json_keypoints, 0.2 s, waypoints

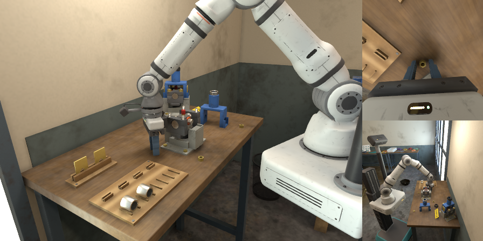R 423 414 15, 0 0 -100, 96 -28 0, 33. Base. Camera -253 770 407, 77 -53 -36, -57 -82 -2
{"arm": {"points": [422.8, 414.6, 135.4, 397.9, 421.4, 15.3, 448.3, 406.5, 15.5]}, "base": [0.0, 0.0, 0.000]}

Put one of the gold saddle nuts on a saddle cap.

{"arm": {"points": [422.1, 414.4, 134.9, 412.7, 416.6, 14.9, 431.8, 410.8, 14.9]}, "base": [0.1, 0.0, 0.000]}
